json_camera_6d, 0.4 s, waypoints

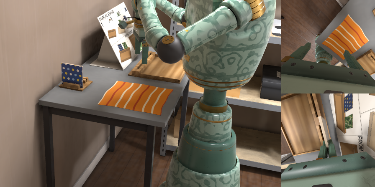R 20 -330 2280, -12 98 19, -95 -16 26, 6. L 1 -149 1635, -5 91 42, -23 -42 88, 110. Base. Camera 800, 5 -91 -42
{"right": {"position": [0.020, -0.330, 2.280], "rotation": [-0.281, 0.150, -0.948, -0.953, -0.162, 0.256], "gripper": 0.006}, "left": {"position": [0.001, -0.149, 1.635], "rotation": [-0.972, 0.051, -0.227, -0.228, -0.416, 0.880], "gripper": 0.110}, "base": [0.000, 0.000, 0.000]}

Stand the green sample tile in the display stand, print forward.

{"right": {"position": [0.022, -0.334, 2.289], "rotation": [-0.257, 0.154, -0.954, -0.960, -0.153, 0.234], "gripper": 0.000}, "left": {"position": [0.001, -0.149, 1.635], "rotation": [-0.972, 0.051, -0.228, -0.228, -0.416, 0.880], "gripper": 0.110}, "base": [0.000, 0.000, 0.000]}
